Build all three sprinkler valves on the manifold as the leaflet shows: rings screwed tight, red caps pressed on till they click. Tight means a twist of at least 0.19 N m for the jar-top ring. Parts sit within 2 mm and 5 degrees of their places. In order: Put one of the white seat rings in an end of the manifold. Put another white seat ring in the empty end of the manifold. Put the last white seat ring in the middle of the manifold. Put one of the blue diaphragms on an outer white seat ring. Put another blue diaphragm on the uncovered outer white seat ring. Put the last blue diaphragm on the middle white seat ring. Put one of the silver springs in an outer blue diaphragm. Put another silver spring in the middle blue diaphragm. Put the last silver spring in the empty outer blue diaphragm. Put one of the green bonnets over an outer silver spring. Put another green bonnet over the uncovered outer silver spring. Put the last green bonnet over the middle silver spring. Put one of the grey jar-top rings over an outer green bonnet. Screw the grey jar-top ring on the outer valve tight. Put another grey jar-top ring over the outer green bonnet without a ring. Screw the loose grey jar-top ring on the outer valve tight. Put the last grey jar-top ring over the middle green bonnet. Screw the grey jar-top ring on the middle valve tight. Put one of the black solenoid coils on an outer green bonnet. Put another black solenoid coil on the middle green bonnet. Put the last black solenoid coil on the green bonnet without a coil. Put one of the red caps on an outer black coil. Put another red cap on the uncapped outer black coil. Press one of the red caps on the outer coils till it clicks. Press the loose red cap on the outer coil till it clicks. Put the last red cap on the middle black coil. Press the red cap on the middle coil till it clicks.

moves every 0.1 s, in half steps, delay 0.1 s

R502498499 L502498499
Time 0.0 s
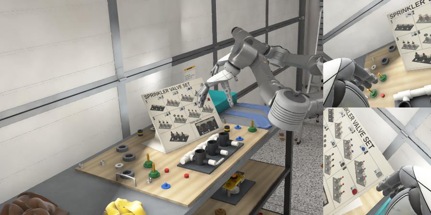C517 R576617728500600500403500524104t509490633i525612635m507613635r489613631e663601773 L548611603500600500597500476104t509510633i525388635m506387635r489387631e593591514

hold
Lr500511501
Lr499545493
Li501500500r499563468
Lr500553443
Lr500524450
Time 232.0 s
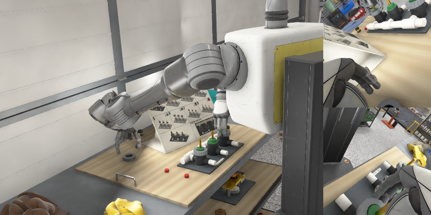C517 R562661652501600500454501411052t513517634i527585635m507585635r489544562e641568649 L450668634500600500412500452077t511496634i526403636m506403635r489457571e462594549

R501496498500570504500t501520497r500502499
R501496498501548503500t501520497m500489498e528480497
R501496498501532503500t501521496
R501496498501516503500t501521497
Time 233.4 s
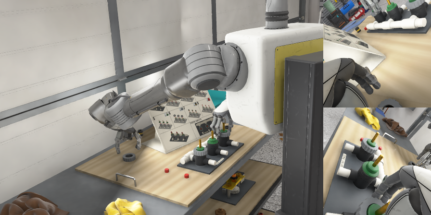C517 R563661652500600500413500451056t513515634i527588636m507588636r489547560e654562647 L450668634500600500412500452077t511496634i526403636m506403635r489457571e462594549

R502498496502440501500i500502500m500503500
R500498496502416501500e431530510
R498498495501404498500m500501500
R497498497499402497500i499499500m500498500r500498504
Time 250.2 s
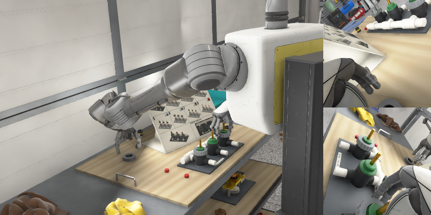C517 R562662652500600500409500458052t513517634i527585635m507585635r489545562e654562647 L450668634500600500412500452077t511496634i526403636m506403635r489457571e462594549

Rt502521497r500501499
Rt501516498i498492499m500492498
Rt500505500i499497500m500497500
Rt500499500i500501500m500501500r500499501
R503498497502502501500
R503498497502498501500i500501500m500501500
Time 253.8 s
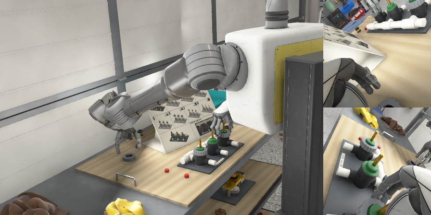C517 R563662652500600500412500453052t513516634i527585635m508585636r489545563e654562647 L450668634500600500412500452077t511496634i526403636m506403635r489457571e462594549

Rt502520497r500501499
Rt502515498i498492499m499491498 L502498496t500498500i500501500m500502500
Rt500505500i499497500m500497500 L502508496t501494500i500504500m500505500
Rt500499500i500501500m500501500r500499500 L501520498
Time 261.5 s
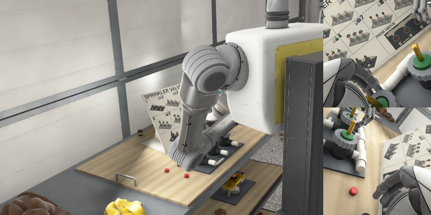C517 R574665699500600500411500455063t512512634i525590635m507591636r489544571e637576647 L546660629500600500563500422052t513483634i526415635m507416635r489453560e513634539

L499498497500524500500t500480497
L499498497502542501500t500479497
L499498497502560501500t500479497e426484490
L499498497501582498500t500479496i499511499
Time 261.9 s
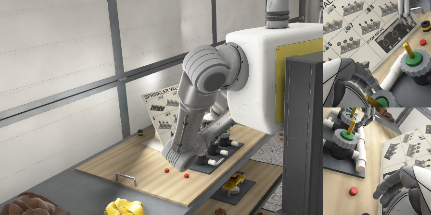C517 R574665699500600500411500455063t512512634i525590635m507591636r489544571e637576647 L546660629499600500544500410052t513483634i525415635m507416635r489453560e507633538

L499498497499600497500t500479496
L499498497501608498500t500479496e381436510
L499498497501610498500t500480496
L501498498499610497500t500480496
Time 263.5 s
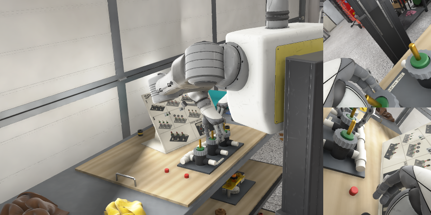C517 R574665699500600500411500455063t512512634i525590635m507591636r489544571e637576647 L547660630501600501448500585052t513484634i525415636m507416636r489453560e496585578

L499500493500608504500t499479496e596458539
L498498495500608504500t499478497i499509499m500509498
L498498495501604503500t499478497
L498498495501588503500t499478497
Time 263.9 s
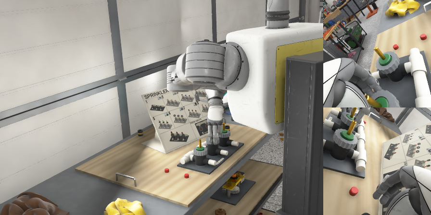C517 R574665699500600500411500455063t512512634i525590635m507591636r489544571e637576647 L547660629501600500514500599052t513484634i525416636m507417636r489453560e513578585

L498498495499568502500t499478496e517488505
L497500497500546500500t499478496
L499498497502528501500t499478496
L499498497502512501500t499478496
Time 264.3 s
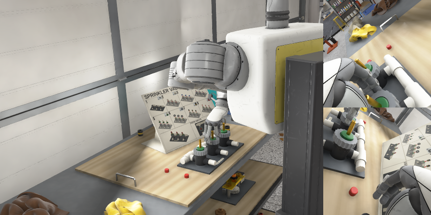C517 R574665699500600500411500455063t512512634i525590635m507591636r489544571e637576647 L547660629500600500563500577052t513484634i525416636m507417636r489453560e515576586

Lt499478496
Lt499478496
Lt499478496
Lt499485498i500507499m500507498
Lt500496500i500502500m500502500
L499498497500498500500t500501500i500499500m500499500
L499498497500496500500
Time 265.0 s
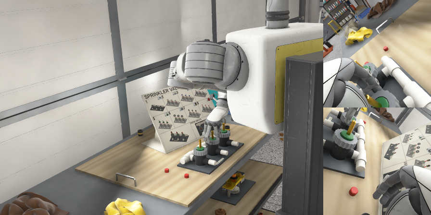C517 R574665699500600500411500455063t512512634i525590635m507591636r489544571e637576647 L546660629500600500566500575054t513485634i525415636m507416636r489453560e515575586

L499500497500492500500i500499500m500499500
L500500496500480500500t500501500i500499500m500499500
L500498496501464498500t500503500i500497500m500497500
L499498497501436498500
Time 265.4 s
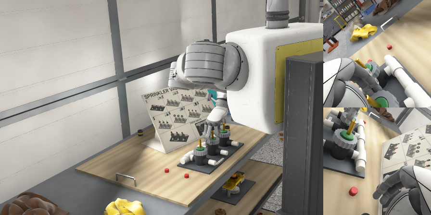C517 R574665699500600500411500455063t512512634i525590635m507591636r489544571e637576647 L546660629499600500558501582057t512487634i525413636m507414636r489453560e515576586

L497498497500410500500e496514494
L498498495500398500500t500499500m500498500r500502505
L497498497501396498500m500499500r500503507
L497498497501396498500r500503507e438512482
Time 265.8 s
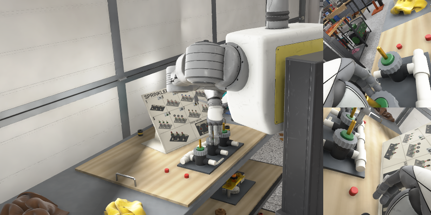C517 R574665699500600500411500455063t512512634i525590635m507591636r489544571e637576647 L546660629499600500498500600061t512488634i525411636m507411636r489454563e512578585

L497498497501396498500t500499500r500501506
L499496497501396498500
L497498497501394498500e401516456
L497496497502394496500r500500501
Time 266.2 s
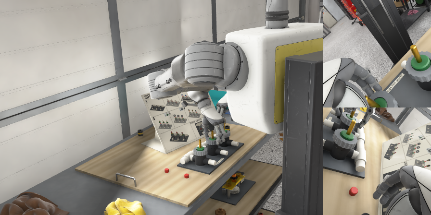C517 R574665699500600500411500455063t512512634i525590635m507591636r489544571e637576647 L546660629498600500430499572060t512488634i525411636m507411636r489456570e496581579

L497496497502400496500
L500496496502416496500e425506451
L500496496503434497500m500500499
L502498496503456497500
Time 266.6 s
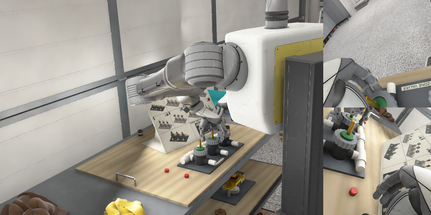C517 R573665698500600500411500455063t512512634i525590635m507591636r489544571e637576647 L546660629499600499401499513060t512487634i525411636m507411636r489456571e476583569

L502498496502472496500
L500498496501486498500
L500498496
hold
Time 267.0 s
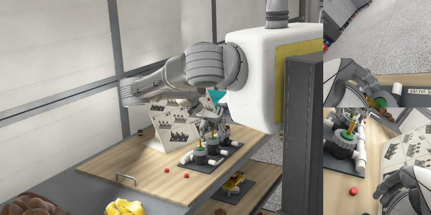C517 R574665699500600500411500455063t512512634i525590635m507591636r489544571e637576647 L546660629500600499400500495060t512487634i525411636m507411635r489456571e471583565

hold
L499498497502502501500t500498500i500502500m500502500
L499498497502506501500t501495500i500505500m500505500
L500498496500514500500
L500498496500522500500t501496500i500501500m500500501
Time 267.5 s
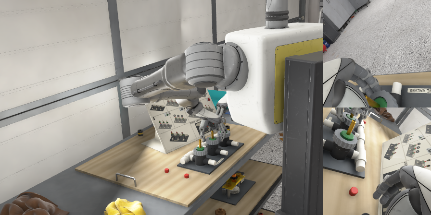C517 R574665699500600500411500455063t512512634i525590635m507591636r489544571e637576647 L546660629500600500400500498056t513485634i525413636m507413635r489456571e471583565

L500498496500542500500t500494500i500503500m500503500
L499498497500562500500t501486498i500507499m500507498r500500497
L501498498500582500500t501480496i499511498m500511497
L501498498499594502500t501481497r500500497e600488562
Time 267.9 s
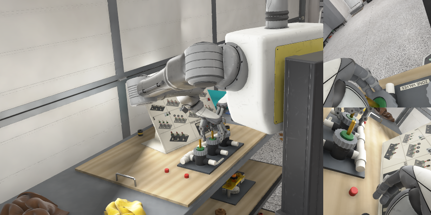C517 R574665699500600500411500455063t512512634i525590635m507591636r489544571e637576647 L546660629500600501405500532053t513483634i526414636m507414635r489456569e477583569

L502498496499600502500t501480497i499512499m500511498r500500497
L502496496499600502500t501480497i499511499r500500497
L502496496499600502500t501479497r500500497e612484543
L500498496501600503500t501479497r500499497
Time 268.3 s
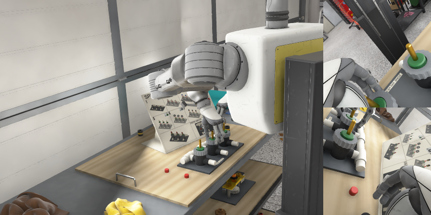C517 R574665699500600500411500455063t512512634i525590635m507591636r489544571e637576647 L546661630501600500449500586053t513484634i526415635m507415635r489456565e496581580

L502498496500600504500t501478497r500499497
L500496496500600504500t501478497r500499497e575488519
L501498494501600503500t501478496r500499498
L501498494501598503500t501478496
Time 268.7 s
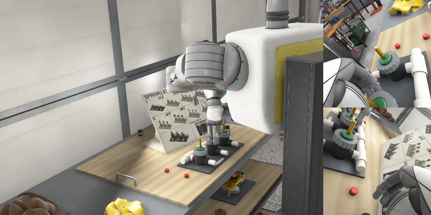C517 R574665699500600500411500455063t512512634i525590635m507591636r489544571e637576647 L546661630501600500518500598053t513484634i525416635m507415635r489455562e512578585

L500496496501584503500t501478496i499509499r500499499e521486507
L501498494501566503500t501478496
L501498494502546501500t501478496
L501496494500530500500t501478496
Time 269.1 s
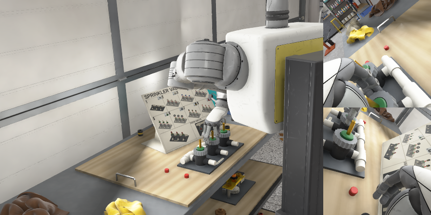C517 R574665699500600500411500455063t512512634i525590635m507591636r489544571e637575647 L546661630500600500567500574052t513484634i526416635m507416635r489454560e515575586

Lt501478496
L500498496502506501500t501478496
L500496496502502501500t501478496
Lt501478496
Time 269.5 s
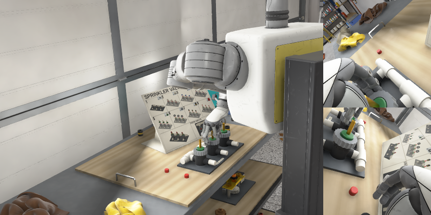C517 R574665699500600500411500455063t512512634i525590635m507591636r489544571e637575647 L546661630500600500574500567052t513484634i526416635m507416635r489454560e514575586

Lt501483497i499507499m500507498
Lt500494500i500502500m500502500
L501496494500498500500t500501500i500499500m500499500
L501496494500496500500
L500498496502494501500i500499500m500499500
L499498497502484501500t500500499i500499500m500499500
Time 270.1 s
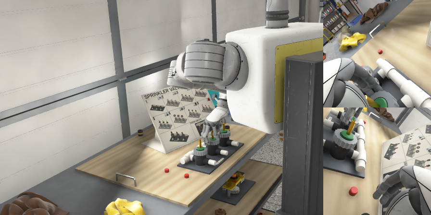C517 R574665699500600500411500455063t512512634i525590635m507591636r489544571e637575647 L546661629500600499573501568056t512487634i526414636m507414635r489454560e515575586

L499498497501468498500t500502500i500497500m500497500
L499498497501438498500
L497500497500412500500e507518494
L497498497500400500500t500499500r500502504
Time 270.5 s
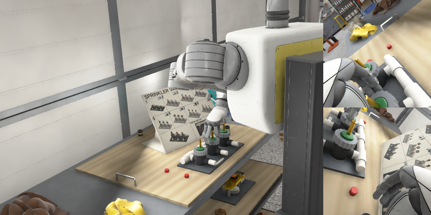C517 R574665699500600500411500455063t512512634i525590635m507591636r489544571e637576647 L546660629500600500560500580059t512488634i526412636m507412635r489454560e515577586

L500498496500398500500r500501506e475512492
L498498495501398498500r500501506
L497496497501398498500r500501506
L495496496501396498500r500501505e416512473
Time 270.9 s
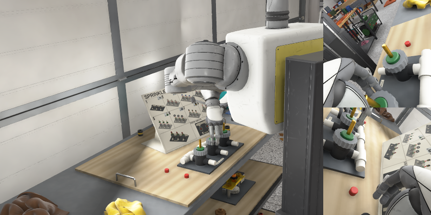C517 R574665699500600500411500455063t512512634i525590635m507591636r489544571e637576647 L546661629499600500484500599060t512488634i526411636m507411635r489455566e509579584

L497498497501396498500
L497498497501396498500
L500498496502400496500e403514448
L500496496503414497500
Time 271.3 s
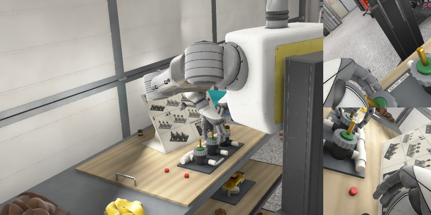C517 R573665699500600500411500455063t512512634i525590635m507591636r489544571e637576647 L546661629498600499421499561060t512488634i526411636m507411635r489456571e489582576

L500496496503434497500
L500498496502454496500
L500498496501470498500
L499498497
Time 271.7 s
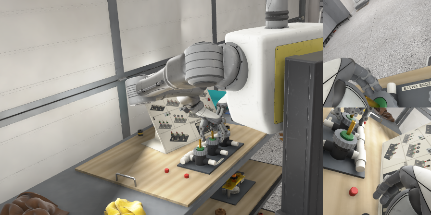C517 R574665699500600500411500455063t512512634i525590635m507591636r489544571e637576647 L546661629499600500401499516060t512488634i526411636m507411635r489456571e475583568

hold
L500498496501500498500
hold
Lt500498500i500502500m500502500
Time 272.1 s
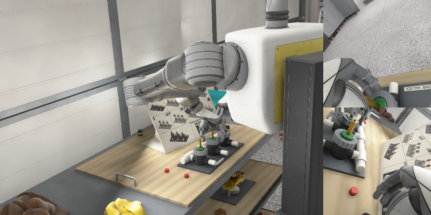C517 R574665699500600500411500455063t512512634i525590635m507591636r489544571e637576647 L546661629499600500400499509060t512488634i526411636m507411635r489456571e474583567

L499498497502502501500t501495500i500505500m500505500
L499498497502506501500t501495500i500505500
L499498497500514500500t501495500i499500500m499500500
L499498497500524500500i499502500m500502500
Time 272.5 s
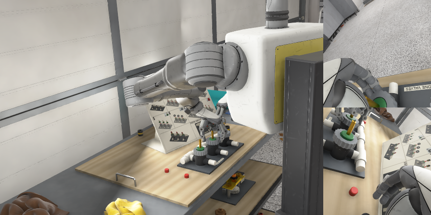C517 R574665699500600500411500455063t512512634i525590635m507591636r489544571e637576647 L546661629500600500401500511055t513485634i526414636m507413636r489456571e474583567

L499498497500546500500t501488499i499506500m500506499r500500498
L501498498500568500500t501481497i500511498m500511497r500500497
L501500498499588502500t501481497i500511498r500500497e595488558
L502500496499602502500t501480496i499512498m500512497r500500497
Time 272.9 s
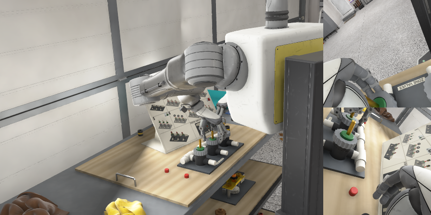C517 R573665699500600500411500455063t512512634i525590635m507591636r489544571e637576647 L546661629500600501409500541053t513483634i526414636m507414635r489456569e482583572

L502498496499608502500t501480497m500511498r500500497
L502498496499608502500t501479497r500500497e618486544
L500498496501608503500t501479497i499510499r500499497
L500498496501610503500t501479496r500499497
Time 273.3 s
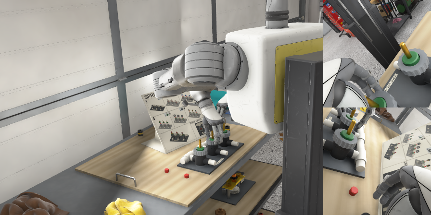C517 R574665699500600500411500455063t512512634i525590635m507591636r489544571e637576647 L546661630501600500452500588052t513484634i526415635m507415635r489456566e502580582

L502498496498610504500t501479496r500499497e575486517
L502498496500606504500t501478496
L501498494501590503500t501478497r500499498
L501498494499572502500t501479497
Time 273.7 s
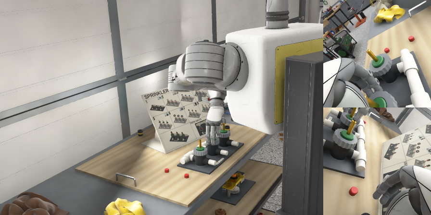C517 R574665699500600500411500455063t512512634i525590635m507591636r489544571e637576647 L546661630501600500528500596052t513484634i526416635m507415635r489455562e514577586

L501498494499550502500t501478497r500499499
L501498494502532501500t501478496m500509498e507490505
L501498494502516501500t501478496
Lt501478496
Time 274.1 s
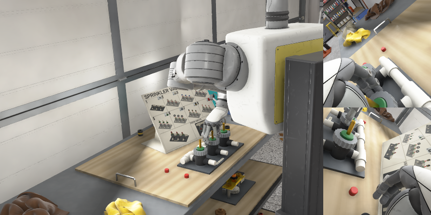C517 R574665699500600500411500455063t512512634i525590635m507591636r489544571e637576647 L546661630500600500568500574052t513484634i526416635m507416635r489454560e514575586

Lt501478496
Lt501478496
L500498496t500478496
Lt500478496
Lt500478497
Lt500478497
Lt500478496
Lt500478496
L500498496t500478496
Lt500478496
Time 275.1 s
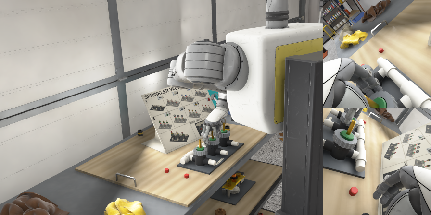C517 R574665699500600500411500455063t512512634i525590635m507591636r489544571e637576647 L546661630500600500571500571053t513485634i526415636m507415635r489454560e515575586

Lt500479497
Lt500490499i499504500m500504499
Lt500501500i500499500m500500501
L501498494500498500500m500499500
L501498494500496500500
L500498496500488500500t500501500i500499500m500499500
L499498497500476500500i500499500m500498500
L499498497500452500500t500502500i500497500m500497500
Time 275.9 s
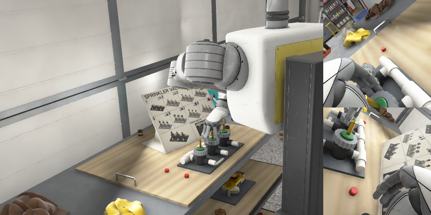C517 R574665699500600500411500455063t512512634i525590635m507591636r489544571e637576647 L546661629500600500566500575057t512487634i526414635m507414636r489454560e515575586

L500498496500422500500
L498498495501404498500
L497498497501398498500r500501504e477512492
L497500497500396500500t500499500r500501506
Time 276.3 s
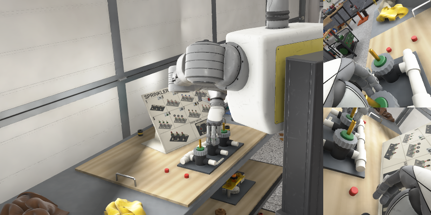C517 R574665699500600500411500455063t512512634i525590635m507591636r489544571e637576647 L546661629500600500516500599061t512488634i526411635m507411636r489454560e514579585

L497498497500396500500i499500500r500501506
L497498497501398498500r500501506e420514474
L497496497501398498500r500502505
L497496497501396498500e400512455
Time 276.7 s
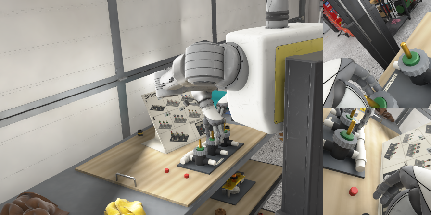C517 R574665699500600500411500455063t512512634i525590635m507591636r489544571e637576647 L546661630499600500445499584060t512488634i525411635m507411636r489456568e501581581

L497496497503396497500
L497496497503408497500r500500501
L500498496502424496500e432508456
L502498496502446496500
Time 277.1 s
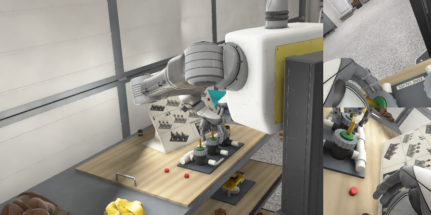C517 R573665698500600500411500455063t512512634i525590635m507591636r489544571e637576647 L546661629498600500404499529060t512488634i525411635m507411636r489457571e481583571

L502498496502464496500
L500498496501480498500
hold
hold
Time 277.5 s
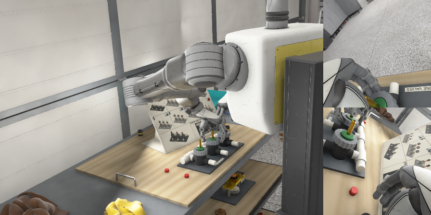C517 R574665699500600500411500455063t512512634i525590635m507591636r489544571e637576647 L546661629499600499400500506060t512488634i525411635m507411636r489457571e473583567

L499498497503500499500
hold
Lm500501500
L499498497500502500500t501496500i500504500m500504500
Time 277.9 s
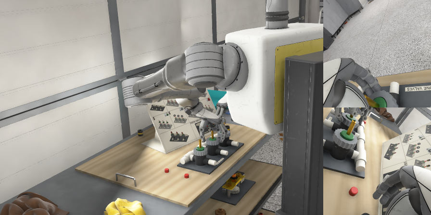C517 R574665699500600500411500455063t512512634i525590635m507591636r489544571e637576647 L546661629500600500400500506060t512488634i525411635m507411636r489457571e473583566

L499498497500504500500t501495500i500505500m500505500
L499498497500510500500i500505500m500505500
L499498497500518500500i500501500m500502500
L499498497500536500500t501489499i500505500m500506499r500500498
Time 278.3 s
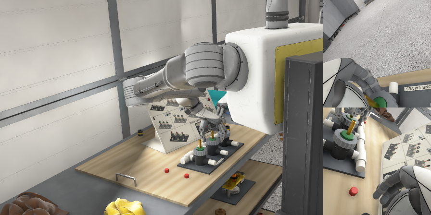C517 R574665699500600500411500455063t512512634i525590635m507591636r489544571e637576647 L546661629500600500401500511055t513485634i526414636m507413636r489457571e474583567

L499498497500560500500t501481497i499509499m500509497r500500497
L500498496499582502500t501480497i499510499m500510497r500500497e582490552
L502498496499596502500t501479496i499512498m500512497r500500497
L502498496499606502500t501480496r500500497
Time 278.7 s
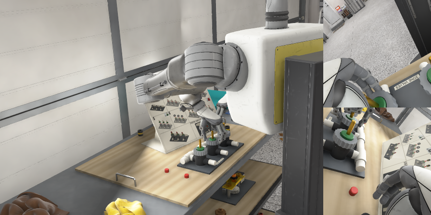C517 R574665699500600500411500455063t512512634i525590635m507591636r489544571e637576647 L546661630500600500416500555053t513483634i525415636m507414635r489457568e483583573

L500498496499608502500t501480497r500500497e620484549
L500498496501608503500t501479497i499510499r500499497
L500498496501608503500t501479497r500499497
L500498496501610503500t501478497r500499497e583486520
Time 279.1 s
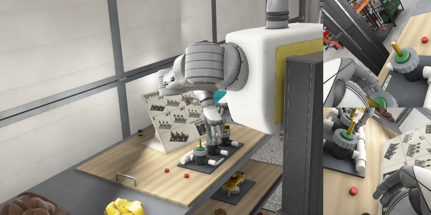C517 R574665699500600500411500455063t512512634i525590635m507591636r489544571e637576647 L546661630501600500478500598053t513484634i526416635m507415635r489456564e504580583

L500498496501610503500t501478496m500510498r500499497
L500498496500598504500t501478496
R500496496 L500498496501578503500t501478496r500499499
L500498496501556503500t501478496r500498499
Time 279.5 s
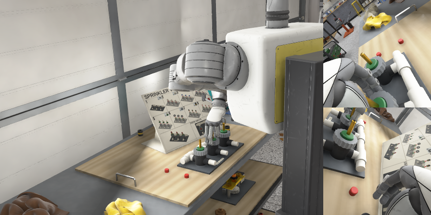C517 R574665699500600500411500455063t512512634i525590635m507591636r489544571e637576647 L546661630500600500549500587052t513484634i526416635m507415635r489455561e515577586

L500498496501538503500t501478497e507486503
L501498494502522501500t501478497
Lt501478497
L500498496500502500500t501478496
